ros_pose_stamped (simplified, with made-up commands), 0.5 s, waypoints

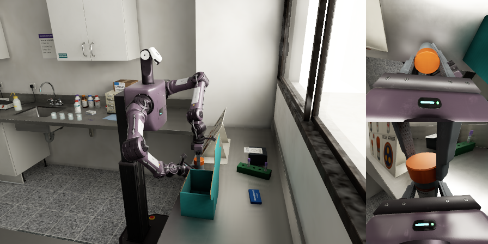R 388 -109 42, 65 70 -29, 73 -68 0, 54. L 385 -112 97, 0 0 -100, 8 -100 0, 61. Base. Camera 637 -1452 837, -23 91 -34, 97 24 -3
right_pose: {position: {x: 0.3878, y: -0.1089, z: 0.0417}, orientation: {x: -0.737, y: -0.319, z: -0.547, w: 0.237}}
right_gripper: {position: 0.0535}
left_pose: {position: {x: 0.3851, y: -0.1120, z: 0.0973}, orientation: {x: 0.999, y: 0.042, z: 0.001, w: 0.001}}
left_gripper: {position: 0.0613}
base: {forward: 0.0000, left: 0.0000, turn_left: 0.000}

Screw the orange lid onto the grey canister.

right_pose: {position: {x: 0.3890, y: -0.1096, z: 0.0403}, orientation: {x: -0.738, y: -0.319, z: -0.545, w: 0.237}}
right_gripper: {position: 0.0441}
left_pose: {position: {x: 0.3850, y: -0.1114, z: 0.0983}, orientation: {x: 0.887, y: -0.462, z: -0.003, w: -0.003}}
left_gripper: {position: 0.0517}
base: {forward: 0.0000, left: -0.0002, turn_left: 0.000}
